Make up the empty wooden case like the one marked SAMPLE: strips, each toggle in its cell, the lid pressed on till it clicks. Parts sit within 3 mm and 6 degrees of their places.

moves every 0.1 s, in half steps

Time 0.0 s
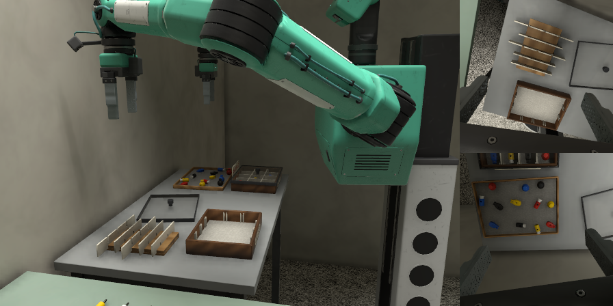C513 R483527578500600500492500400110e537487652 L441523462501600500508500600110e504482395

R502500500 L502500500
B500500506
B500500521
B500500539
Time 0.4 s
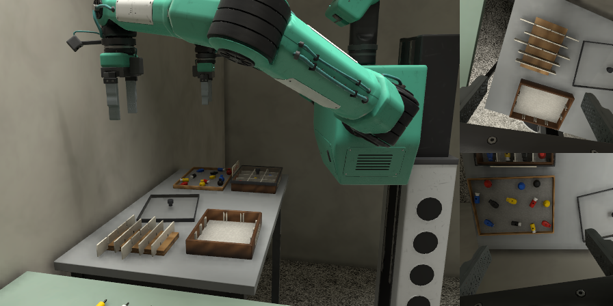C513 R480527573500600500496500400110e533487650 L443523456501600500504500600110e506482393

B500500550
B500500550
B500500540
B500500523
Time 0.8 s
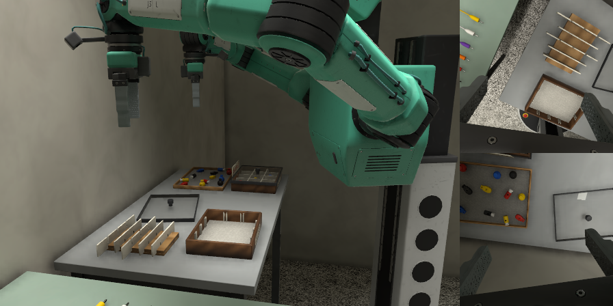C513 R473527556500600500509500400110e515487640 L451523435501600501491499600110e523482381

hold
hold
hold
hold
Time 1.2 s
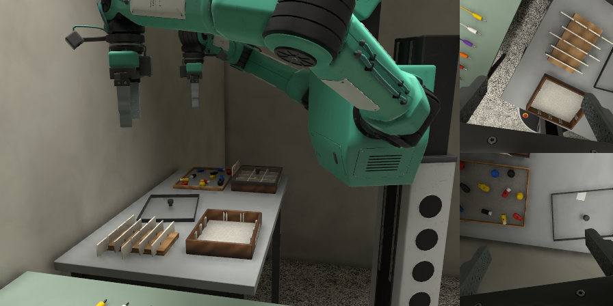C513 R473527556500600500510500400110e513487638 L451523435501600500490500600110e525482380

R496492478500512500500 L502498496
R488484453500528500460 L502496496
R480486422500544500460 L503496490
R473494402500556500460e452458416 L503494484
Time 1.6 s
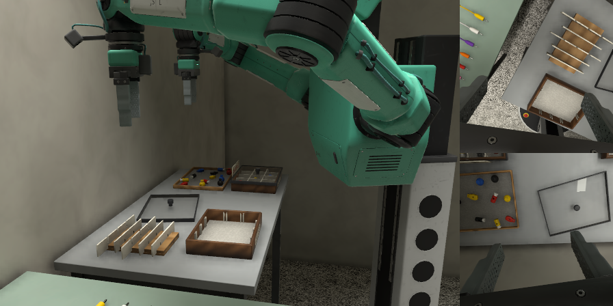C513 R469524544501600500486500401070e508483631 L451522433501600500490500600110e525482379

R469504385500564500460e449456400 L505490480
R467510377500570502460 L506488478
R465520375500572502474 L506488476
R465526377500572502500e457480380 L504488474
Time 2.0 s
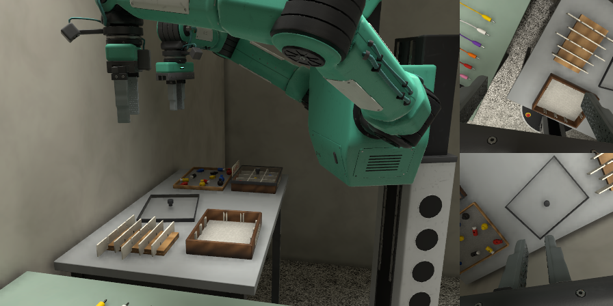C513 R462527519501600501439501421020e497475608 L452520429501600500491500600110e527482378

R465534379500572502500e463486379 L504486472
R467540379500570502500e469496377 L506484470
R467552383498568502500e471508379 L506482470
R468560387498566502500e475518382 L504484468
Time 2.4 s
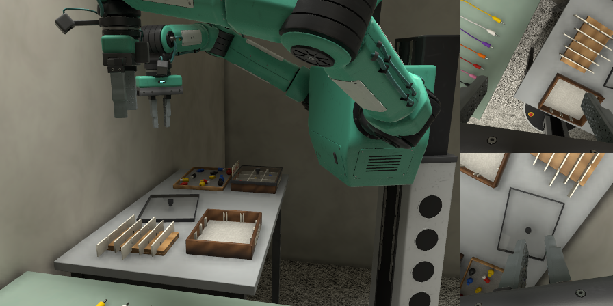C513 R454537493501600501408501460020e490474582 L452516422501600501491499600110e530482375

R470570395500562502500 L504484470
R471580402500558502500 L506484470
R473592410498554502500 L506484472
R476602422498546502500 L506486474
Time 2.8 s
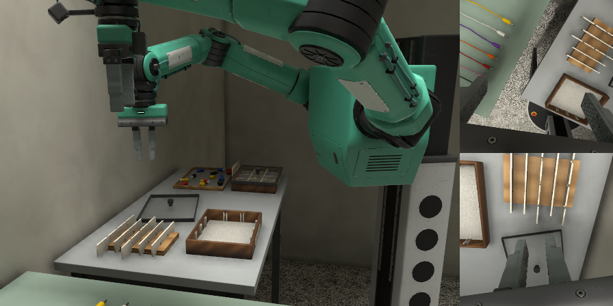C513 R448554473501600501400501501020e486482559 L453513416501600501491499600110e532482373

R483612437500538502500 L506486478
R486618451500530504500e493564433 L503488480
R490614467498520504500 L503490482
R493600481498512502500 L503492486
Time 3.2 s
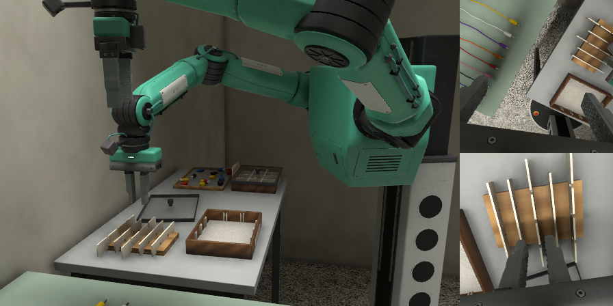C513 R446578463500600500402500520020e484495544 L454511411501600501491499600110e534482372

R496578494 L503492492
R500554498500502502500 L502494496
R502528502
L504498500
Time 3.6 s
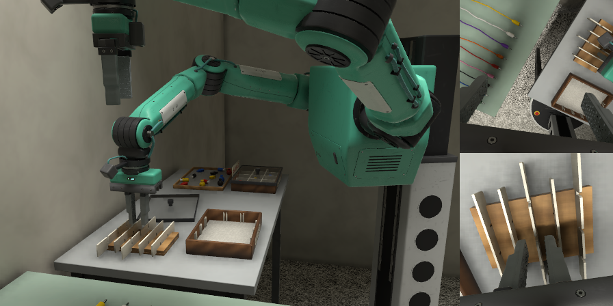C513 R445588462500600501402500522020e483503541 L454510410501600501491499600110e534482372

hold
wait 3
L504500504
R504498504
L504498504
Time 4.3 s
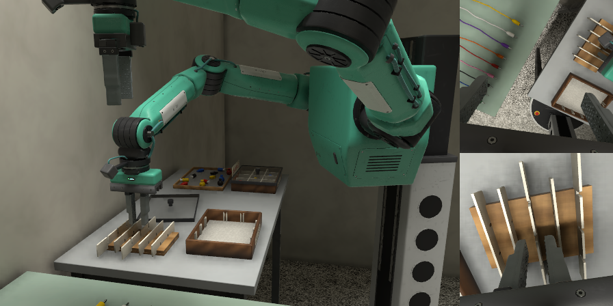C513 R445587462500600501402500522020e483503542 L454510410501600500491500600110e534482372

R502500502
hold
hold
R504514502
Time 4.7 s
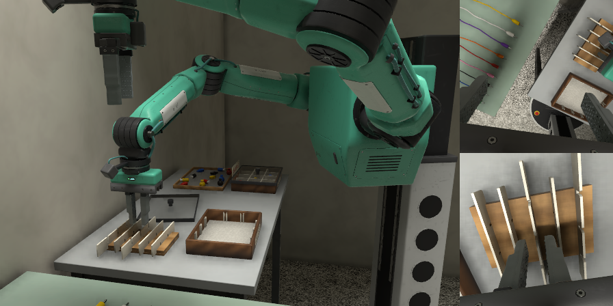C513 R445588462500600501402500522020e483503542 L454510410501600501491500600110e534482372

R506530502498500498500
R504536502
R500530502
R502522500
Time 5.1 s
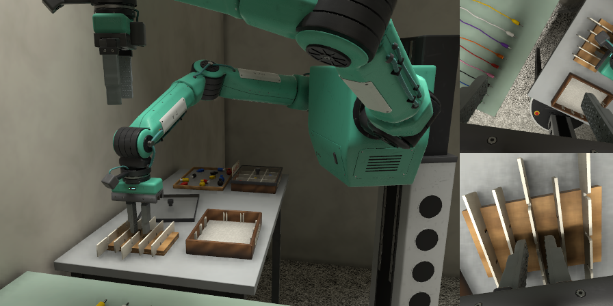C513 R446594462501600500402501522020e482507542 L454510410501600501491500600110e534482372

R504512500
R502504502
R502500502500500500480
hold
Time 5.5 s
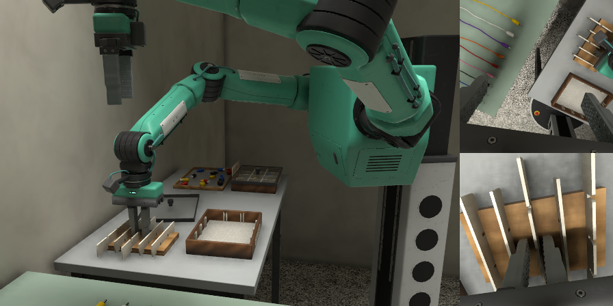C513 R446596462501600500402501522005e482508541 L454510410501600501491500600110e534482372

hold
hold
R502498502
R502484502
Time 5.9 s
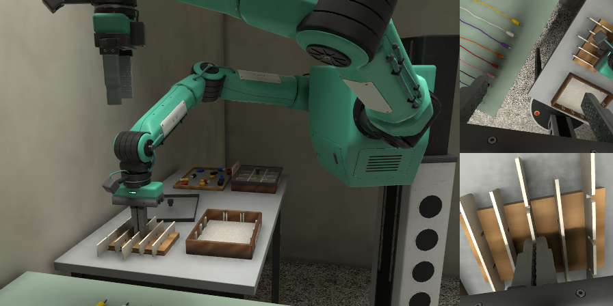C513 R446596462501600500402501522002e482508541 L454510410501600501491500600110e534482372

R502468502
R502452502
R504448502
R520454503
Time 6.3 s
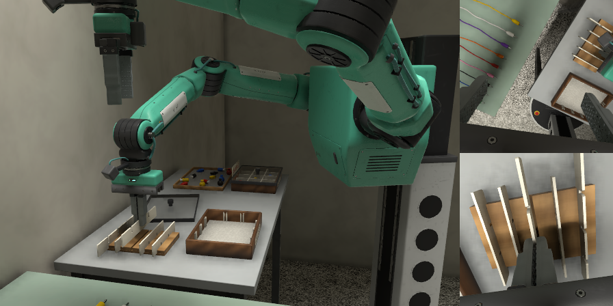C513 R446587462501600500402501522002e483503543 L454510410501600501491500600110e534482372

R542464505e505458512
R574472506
R600478507
R618486509502498500500
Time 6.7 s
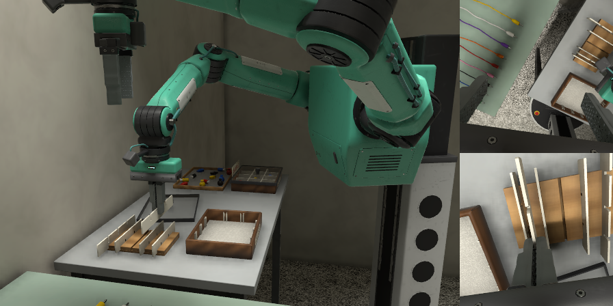C513 R460581463500600500402500522002e484492547 L454510410501600501491500600110e535482372

R629492512
R633498512504498498500e518454497
R629504512e521460488
R618510509504498498500e520470479
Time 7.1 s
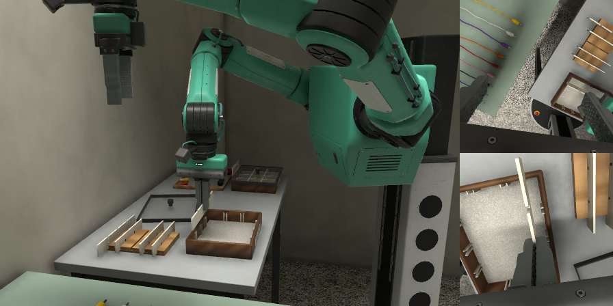C513 R487580466500600502402500521002e488482547 L454510410501600501491500600110e534482372

R600514509504498498500e516480477
R572518507504500498500
R548520506
R524514504502500498500
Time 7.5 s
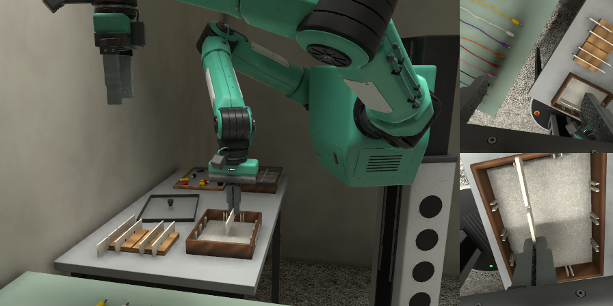C513 R503584467501600505402500520002e491479542 L454510410501600501491500600110e534482372

hold
hold
hold
R502512504
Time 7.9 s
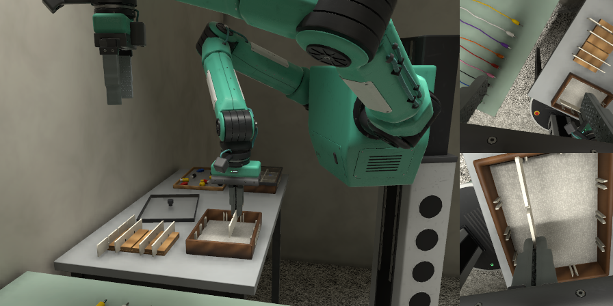C513 R504584467501600506402500520002e491480542 L454510410501600501491500600110e534482372

R500524504
R500520502
R500510496
R502510498496498500500
